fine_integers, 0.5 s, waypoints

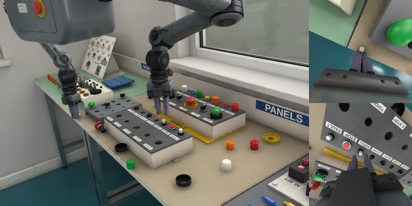R 322 -49 122, 0 0 -100, -43 90 0, 22. L 240 478 10, 0 0 -100, 3 -100 0, 8. Base. Camera -474 -803 601, 66 66 -37, 67 -73 -10
32162,-4942,12248,6908,-30642,-17,2248,24022,47774,1025,-31391,-462,-10,802,0,0,0

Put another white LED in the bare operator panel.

32672,-3785,16047,5704,-30223,-4787,2648,24672,44555,8921,-32348,2521,-522,0,-2,0,0
